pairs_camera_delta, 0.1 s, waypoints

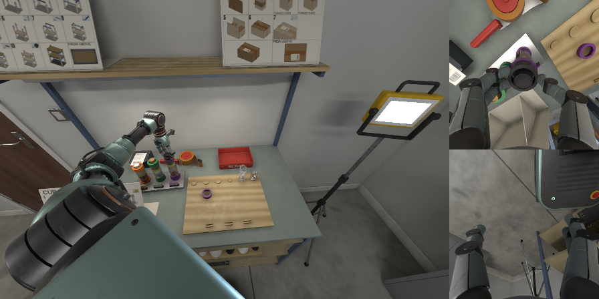R 241 923 562, 11 66 74, -79 -39 47, 126, tips 0 -75 146, 12 74 147, -12 74 147. L -320 30 846, 0 73 69, 82 40 -42, 43, tips 0 30 145, 12 -30 146, -12 -30 147. Base. Head 35 43. Camera 1682, 0 -73 -69

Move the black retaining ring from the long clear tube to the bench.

R: position x=+0 y=+0 z=+0 rotation rx=-0.4 ry=+0.2 rz=-0.1 index index_x=+0 index_y=+0 index_z=+0 | L: position x=+0 y=-22 z=-21 rotation rx=+0.0 ry=+0.0 rz=+0.0 grip=-15 thumb thumb_x=+0 thumb_y=-13 thumb_z=-4 index index_x=+0 index_y=+11 index_z=-3 middle middle_x=+0 middle_y=+12 middle_z=-3 | base forward=+0 left=+0 turn_left=+0.0 | head pan=-0.1 tilt=+0.0
